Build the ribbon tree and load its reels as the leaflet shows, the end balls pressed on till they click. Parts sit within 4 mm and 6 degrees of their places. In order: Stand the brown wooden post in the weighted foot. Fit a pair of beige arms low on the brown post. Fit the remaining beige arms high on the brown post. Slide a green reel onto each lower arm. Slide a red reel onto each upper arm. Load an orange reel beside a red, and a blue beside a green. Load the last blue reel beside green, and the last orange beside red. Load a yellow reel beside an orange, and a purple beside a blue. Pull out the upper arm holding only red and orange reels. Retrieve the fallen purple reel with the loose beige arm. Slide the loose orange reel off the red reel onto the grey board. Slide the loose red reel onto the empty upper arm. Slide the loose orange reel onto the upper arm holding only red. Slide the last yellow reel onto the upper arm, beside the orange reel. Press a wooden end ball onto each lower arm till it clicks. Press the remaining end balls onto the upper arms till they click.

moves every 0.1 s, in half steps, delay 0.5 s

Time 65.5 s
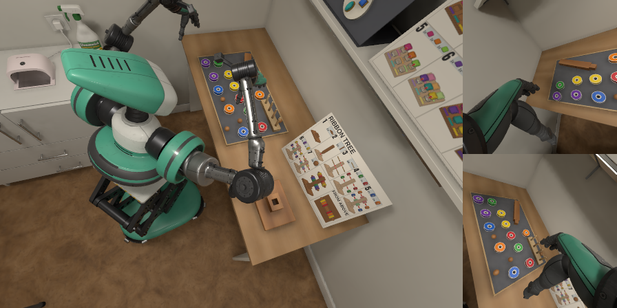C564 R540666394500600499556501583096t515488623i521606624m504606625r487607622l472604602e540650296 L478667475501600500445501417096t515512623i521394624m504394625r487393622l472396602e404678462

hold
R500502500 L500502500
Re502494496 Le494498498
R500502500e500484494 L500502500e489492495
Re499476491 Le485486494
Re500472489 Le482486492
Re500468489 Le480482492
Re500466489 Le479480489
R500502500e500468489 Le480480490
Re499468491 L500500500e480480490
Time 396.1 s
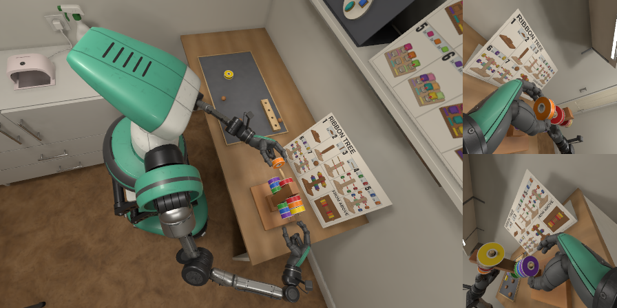C564 R592715275468496595592521533061t515509624i523585625m506585625r490540566l478539559e503717242 L573689333534495406407481467047t515485624i524423625m507424626r490457556l478458551e483723427

L505500489t502486498m499507498
L505500489
L502498490
L502498490
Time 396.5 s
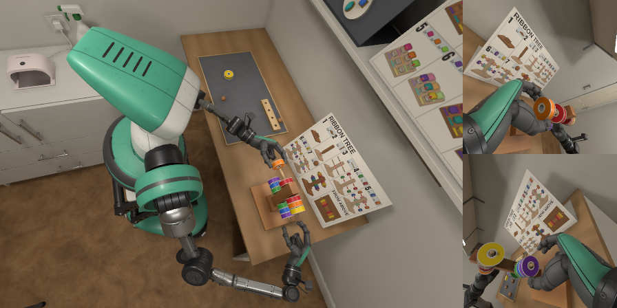C564 R592715275468496595592521532061t515509624i523585625m506585625r490540566l478539559e503717242 L574689332533502406408481467047t515485624i524423625m507424626r490457556l478458551e486721428

L502498490
L503498488
L505498489
L504498491
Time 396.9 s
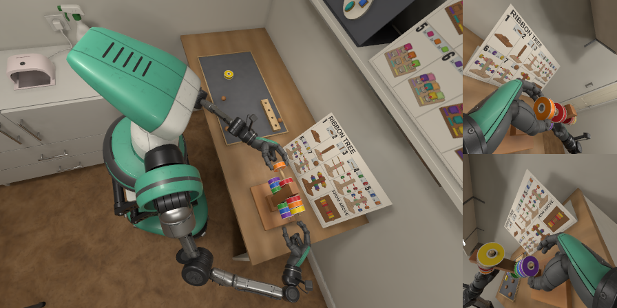C564 R592715275468496595592521533061t515509624i523585625m506585625r490540566l478539559e503717242 L575689329532505406407481467047t515485624i524423625m506424625r490457556l478458551e489720426

L503500493
L502500490500502500500
L503498488
L505498489e508494497
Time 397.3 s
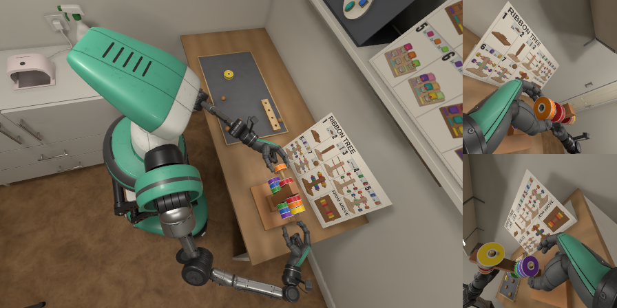C564 R592715275468496595592521533061t515509624i523585625m506585625r490540566l478539559e503717242 L575689327532505406407481467047t516485624i524423625m506424625r490457556l478458551e490720424

L504500491
L504498491500502500500
L504498491t500486498m501506498
L505498489
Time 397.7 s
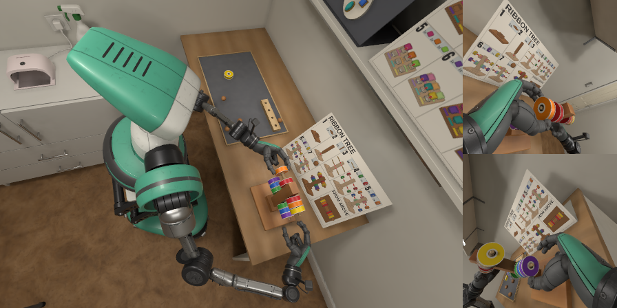C564 R592715275468496595592521533061t515509624i523585625m506585625r490540566l478539559e503717242 L576689325532505405407481468047t516485624i524423625m506424625r490457556l478458551e491720422

L503500488
L502500490501502498500
L504500491
L504498491
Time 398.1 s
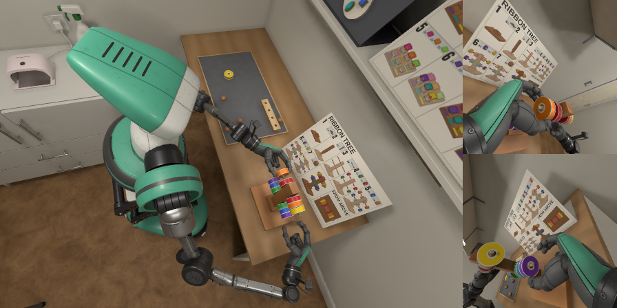C564 R592715275468496595592521533061t515509624i523585625m506585625r490540566l478539559e503717242 L577689323531505405407481469047t516485624i524423625m506424625r490457556l478458551e493719421

L503498493t500493499i499504499m500503499
Lt501500500i500501500m500501500
L500500500501500498500t500501500i500499500m500499500
Lt500501500i500498500m500498500
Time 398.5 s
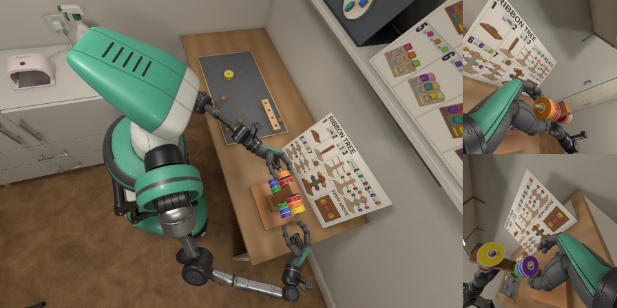C564 R592715275468496595592521533061t515509624i523585625m506585625r490540566l478539559e503717242 L578689320530505405407481470047t515485624i524423625m507424625r490457556l478458551e494719419

Lt500501500i500497500m500497500
Lt500502500i500497500m500497500
Lt500505500i500495500m500494500r500502504l500501503
Lt500504500
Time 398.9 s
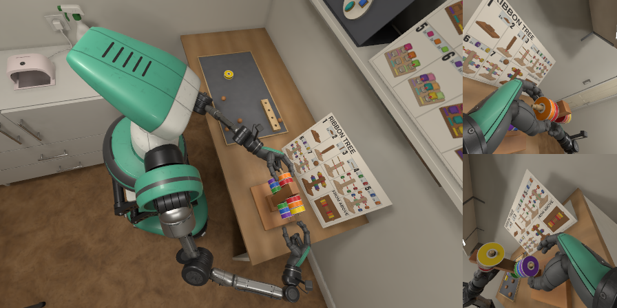C564 R592715275468496595592521533061t515509624i523585625m506585625r490540566l478539559e503717242 L579689319530505405406482470048t515486624i524423625m507423625r490457556l478458551e495719418

Lr500502507l501502506
Ll500501503
L498500504r500500504
L492500518r500500502l500500502
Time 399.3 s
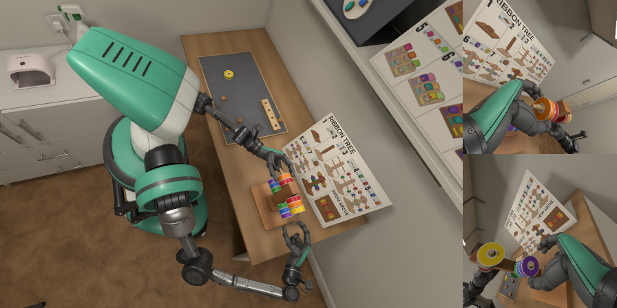C564 R592715275468496595592521533061t515509624i523585625m506585625r490540566l478539559e503717242 L579689319530505405406482470053t515488624i524419625m507420625r490457556l478458551e495719418

L486500538r500500502
L480502559e474492558
L475504576502502501500r500500501l501500501
L474508589509500504500l501500501
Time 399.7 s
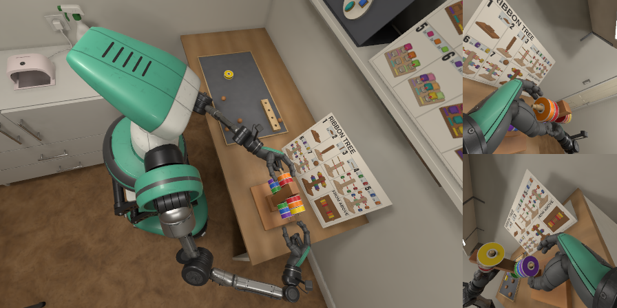C564 R592715275468496595592521533061t515509624i523585625m506585625r490540566l478539559e503717242 L579689319530505405406482470061t515491624i524416625m507416625r490460563l478460556e495719418

L474512593518498508500
L473514595524498510500l500501501e464444591
L475514596528498512500e461432588
L478514595530498512500
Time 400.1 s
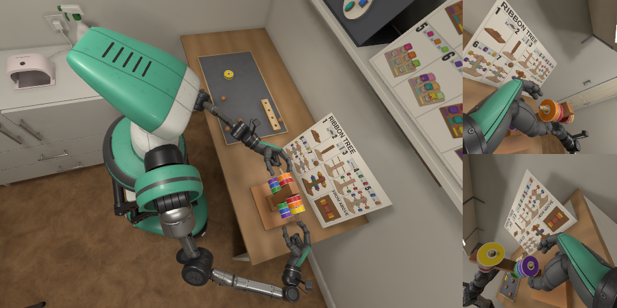C564 R592715275468496595592521533061t515509624i523585625m506585625r490540566l478539559e503717242 L576689326530505405406482470061t515492624i524416625m507416625r490459565l478460558e491718425

L480512585526500511500
L483510562518500508500
L490506539513500505500
L497502518
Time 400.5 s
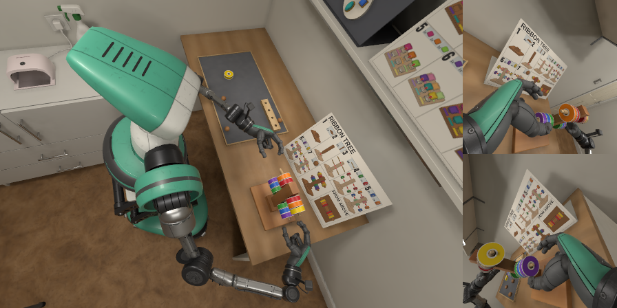C564 R592715275468496595592521533061t515509624i523585625m506585625r490540566l478539559e503717242 L570692346531517406408481466061t515492624i524416625m507415625r490459566l479461559e482711444

hold
hold
hold
Le499526487
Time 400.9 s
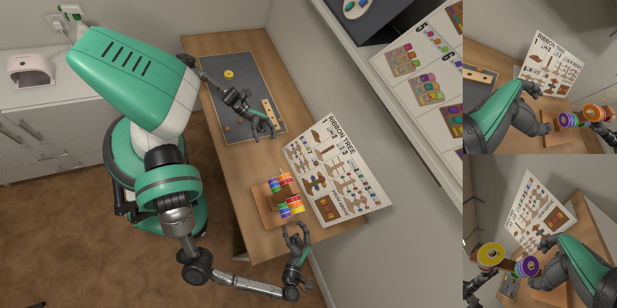C564 R592715275468496595592521533061t515509624i523585625m506585625r490540566l478539559e503717242 L565696364530536412410481462061t515492624i524416625m507415625r490460566l479461559e473699457

Le496554472
Le496566462
Le495568455
L499498497501500498500e496568446
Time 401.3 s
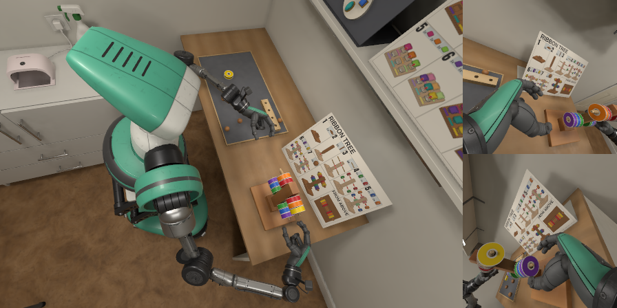C564 R592715275468496595592521533061t515509624i523585625m506585625r490540566l478539559e503717242 L565696366529539413410481461061t515492624i524416625m507415625r490460566l479461559e472697458

Le497566440
Le495564433
Le497560425
Le498540443
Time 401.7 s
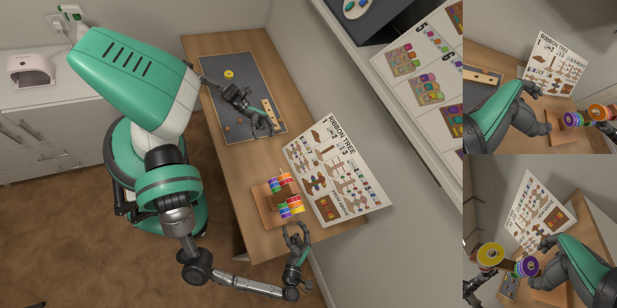C564 R592715275468496595592521532061t515509624i523585625m506585625r490540566l478539559e503717242 L565696366529539413410481461061t515492624i524416625m507415625r490460566l479461559e471707453

L500500500
hold
hold
hold
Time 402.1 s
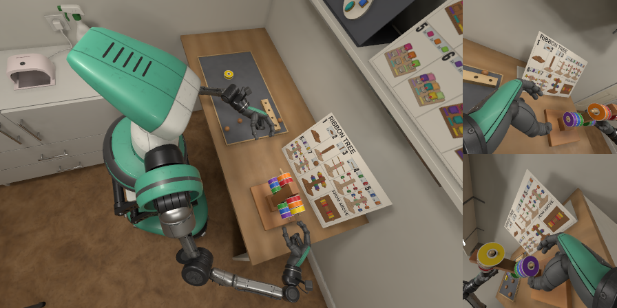C564 R592715275468496595592521532061t515509624i523585625m506585625r490540566l478539559e503717242 L565696366529539413410481461061t515492624i524416625m507415625r490460566l479461559e470721441

L496502516504500502500
L490506535509498504500
L484514560515498506500
L480520580520498508500
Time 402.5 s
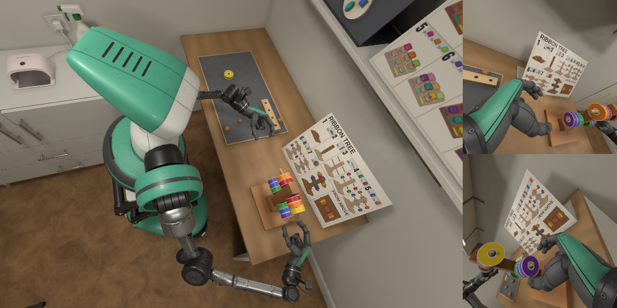C564 R592715275468496595592521533061t515509624i523585625m506585625r490540566l478539559e503717242 L565696366529539413410481461061t515492624i524416625m507415625r490460566l479461559e470726433

L477520592524498510500
L475522596524498510500
L475524598524498510500
L475524598526498511500
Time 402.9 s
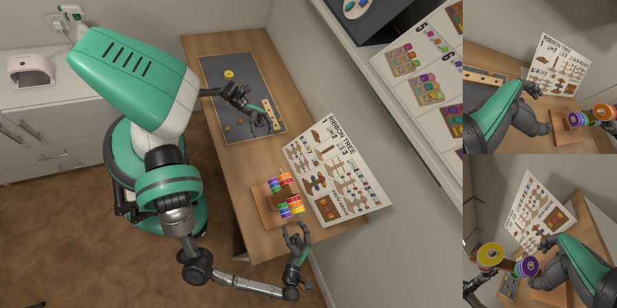C564 R592715275468496595592521533061t515509624i523585625m506585625r490540566l478539559e503717242 L563698372529544415411481459061t515492624i524416625m507415625r490460566l479461559e468725436

L475522598526498511500
L475522598526498511500
L475524596526498511500
L475524596524498510500
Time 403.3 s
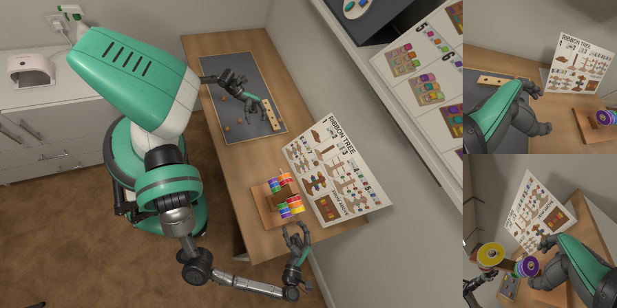C564 R592715275468496595592521533061t515509624i523585625m506585625r490540566l478539559e503717242 L558703392527559424413482455061t515492624i524416625m507415625r490460566l479461559e460719447

L475524596524498510500
L476524598526498511500
L477524597526498511500
L475524596526496511500
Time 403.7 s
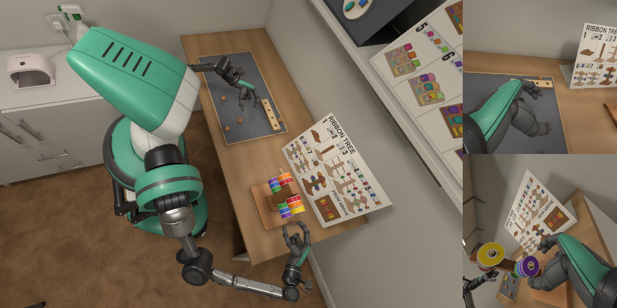C564 R592715275468496595592521533061t515509624i523585625m506585625r490540566l478539559e503717242 L552709414523575438415485450061t515492624i524416625m507415625r490460566l479461559e449711455

L475526596527496509500
L475524596527498509500
L475524596526498511500
L475526596524498510500
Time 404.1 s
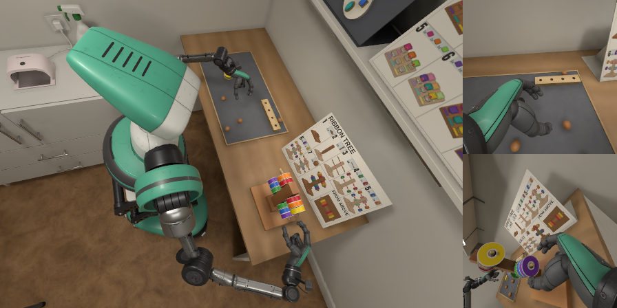C564 R592715275468496595592521532061t515509624i523585625m506585625r490540566l478539559e503717242 L546714436518586453417488446061t515492624i524416625m507415625r490460566l479461559e440703460

L475526596526496511500
L475524596526496511500
L478522590524498510500
L480522580522498509500
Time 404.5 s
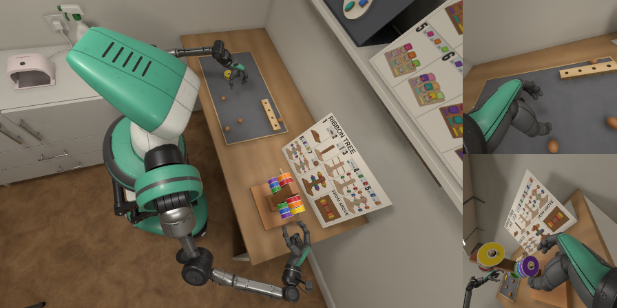C564 R592715275468496595592521532061t515509624i523585625m506585625r490540566l478539559e503717242 L541720458512595471419493442061t515492624i524416625m507415625r490460566l479461559e433697461

L484516560517498505500
L490512539512498503500
L494506519
hold
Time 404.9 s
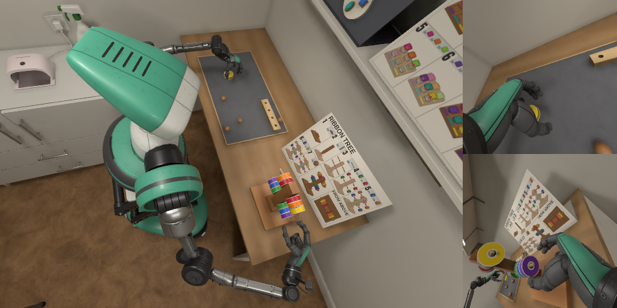C564 R592715275468496595592521532061t515509624i523585625m506585625r490540566l478539559e503717242 L535726479505599488420497440061t515492624i524416625m507415625r490460566l479461559e430694462

hold
hold
hold
L500510500502500501500
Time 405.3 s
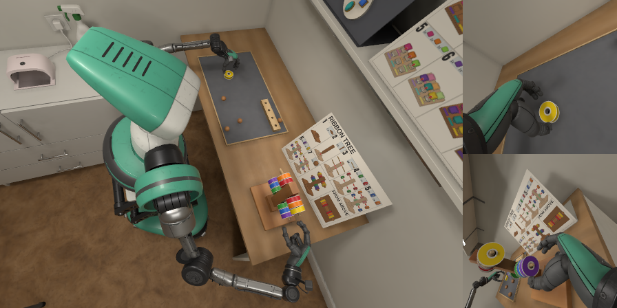C564 R592715275468496595592521532061t515509624i523585625m506585625r490540566l478539559e503717242 L531729491500600499421500439061t515492624i524416625m507415625r490460566l479461559e428693462

L499522502
L499530502
L498534499501500498500t500497500i500503500m500503500
L498530499t500495500i500505500m500505500
L500522500t500495500i500505500
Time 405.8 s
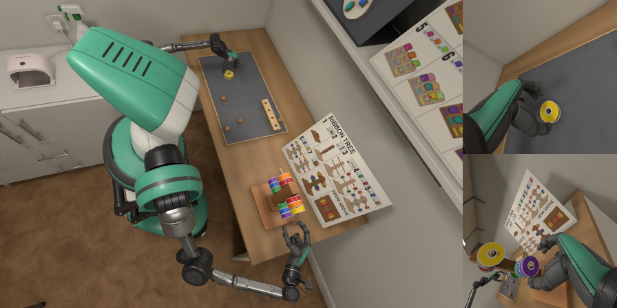C564 R592715275468496595592521533061t515509624i523585625m506585625r490540566l478539559e503717242 L531729491501600500421500438061t515492624i524416625m507415625r490460566l479461559e428693462

L500512500t500495500i500505500m500505500
L500502500t500496500i500505500m500505500
Lt500501500i500505500m500505500
Lt500496500i499501500m500501500
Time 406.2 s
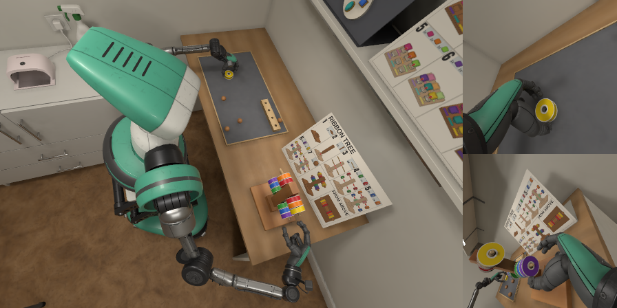C564 R592715275468496595592521533061t515509624i523585625m506585625r490540566l478539559e503717242 L531736492501600501421501439058t515490624i524417625m507417625r490460566l479461559e428695461

Lt501489499i499502500m500502499r500500498l500499498
Lt501484498i499503499m500503499r500500497l501500497
Lt501487498i499505499m499505499r500500497l501499497
L500496500t501487498i499508499m499508498r500500497l501499497
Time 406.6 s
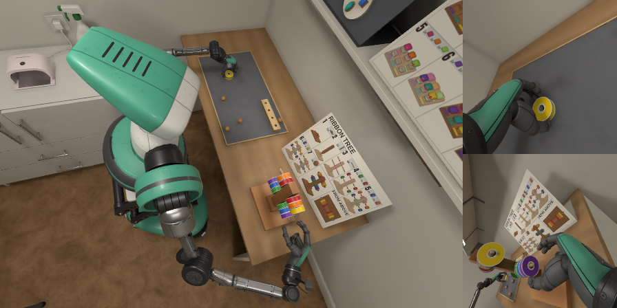C564 R592715275468496595592521533061t515509624i523585625m506585625r490540566l478539559e503717242 L531738492501600501421501438049t515487624i524423625m507422625r490460566l479461559e428697460

L500482500r500500497
L501464498r500500497l500500498
L505448483t500487498i500508499m500507499r500500497l500500498
L509446463496500500500
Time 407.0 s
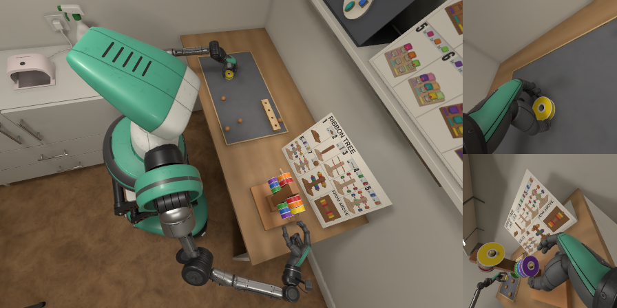C564 R592715275468496595592521533061t515509624i523585625m506585625r490540566l478539559e503717242 L531738492501600501421501438048t515484624i524422625m507422625r490460564l479461557e428696460

L516462435494500500500r500499497l500499498e510486508
L522484410493500497500e510492506
L525496398491500496500
L525496398489500495500i499507499r499499499l500499499
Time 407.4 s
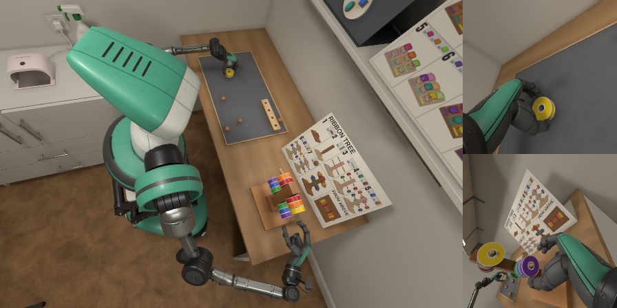C564 R592715275468496595592521533061t515509624i523585625m506585625r490540566l478539559e503717242 L531735492501600501421501438047t515485624i523423625m506423625r490460560l479460554e428695461

L527494399489502495500
L527494399491502496500
L526494400489502495500
L526492400486502496500
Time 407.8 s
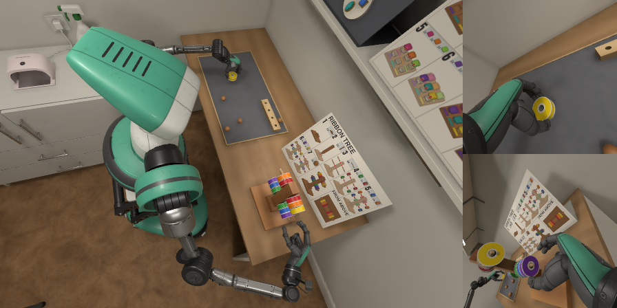C564 R592715275468496595592521533061t515509624i523585625m506585625r490540566l478539559e503717242 L536727475503600496421500438047t515485624i524423625m506423625r490459557l479459552e430693463

L524488400483502495500
L524484400480502492500
L525478402474502489500
L524472406470502488500
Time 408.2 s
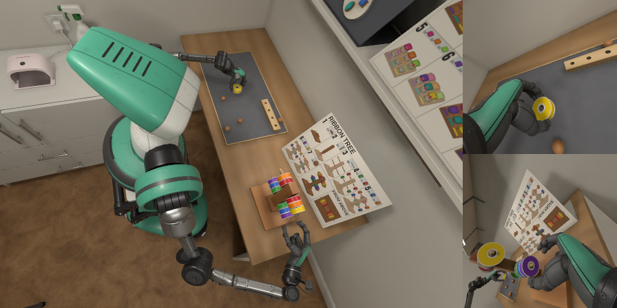C564 R592715275468496595592521533061t515509624i523585625m506585625r490540566l478539559e503717242 L542726453506599489421498439047t515485624i524423625m506423625r490458556l478458551e437696463

L522470412469502487500
L520470415467504486500
L521470418467504486500
L521468418467502486500
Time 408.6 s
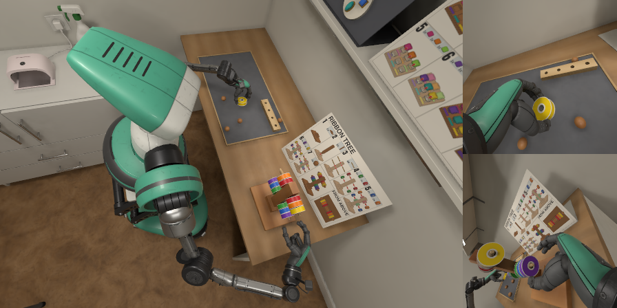C564 R592715275468496595592521533061t515509624i523585625m506585625r490540566l478539559e503717242 L548723430511596476420494441047t515485624i524423625m506423625r490458556l478458551e447706458

L519468417465502485500
L520470415465504485500
L519472417467504486500
L521470418467502486500
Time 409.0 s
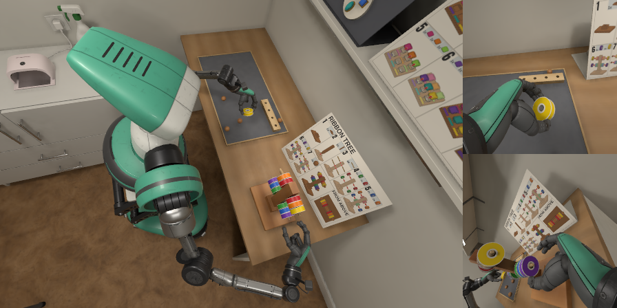C564 R592715275468496595592521533061t515509624i523585625m506585625r490540566l478539559e503717242 L553716410519587454418489444047t515485624i524423625m506423625r490458556l478458551e455714452

L520470415466502488500e521528455
L520470415466502488500
L522470416465502485500
L520472415465502485500
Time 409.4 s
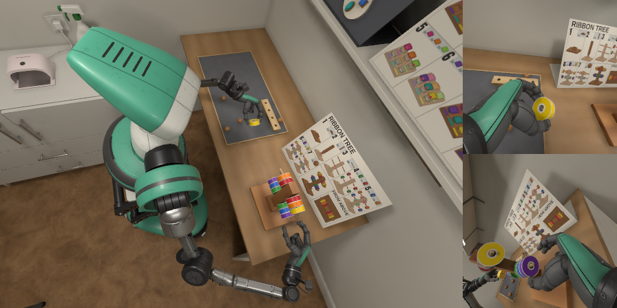C564 R592715275468496595592521533061t515509624i523585625m506585625r490540566l478539559e503717242 L558709391526570433415484450047t515485624i524423625m506423625r490458556l478458551e461721444

L520472415467502486500
L522470416467502486500
L522470416465502485500e513514449
L522474416467502486500e519502475
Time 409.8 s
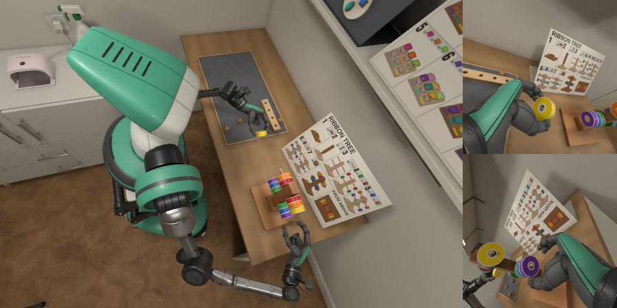C564 R592715275468496595592521532061t515509624i523585625m506585625r490540566l478539559e503717242 L563702372531548418412480456047t514485624i524423625m506423625r490458556l478458551e467727434

L521480424470502488500e522494488
L520486432476500490500e522494490
L515494448482500492500e518494492
L511500463487500495500e514496497
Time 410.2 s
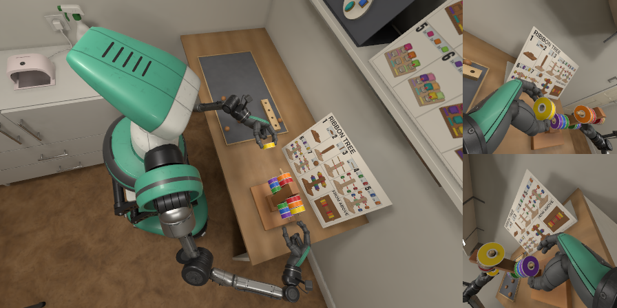C564 R592715275468496595592521533061t515509624i523585625m506585625r490540566l478539559e503717242 L569694353533522408409480463047t514485624i524423625m506423625r490458556l478458551e470733419

L505502483
L502500496498500499500
L500500500
hold
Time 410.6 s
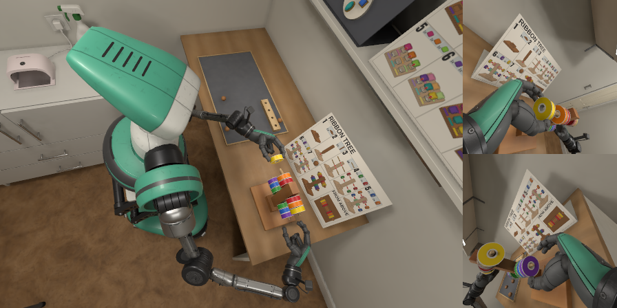C564 R592715275468496595592521532061t515509624i523585625m506585625r490540566l478539559e503717242 L573690337532501405407481468047t514485624i524423625m506423625r490458556l478458551e475732415

hold
hold
L500500496498498499500e500500500
L499500491496496498500e500500500
L499500491e502500501
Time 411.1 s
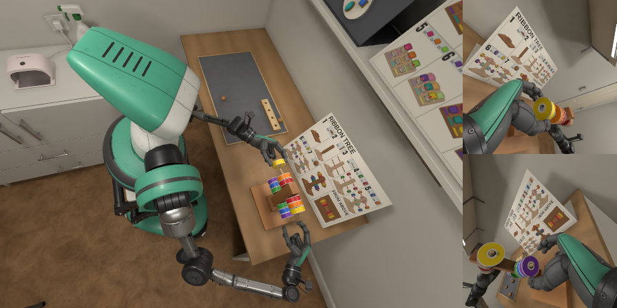C564 R592715275468496595592521533061t515509624i523585625m506585625r490540566l478539559e503717242 L574690333532496405407481469047t514485624i524423625m506423625r490458556l478458551e477732414

L499500491e503500499
L502500490e504500495
L502498490
L502498490
L502500490
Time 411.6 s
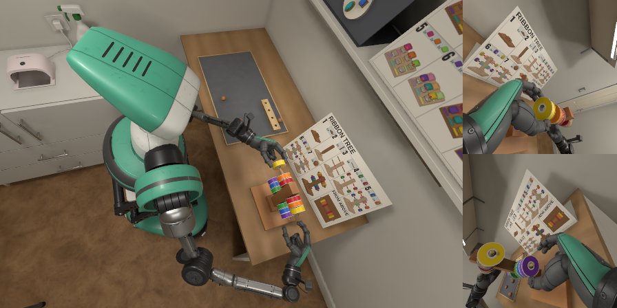C564 R592715275468496595592521533061t515509624i523585625m506585625r490540566l478539559e503717242 L574690332533494406407481468047t514485624i524423625m506423625r490458556l478458551e477732414

L504500491
L504500491
L504498491
L501498492
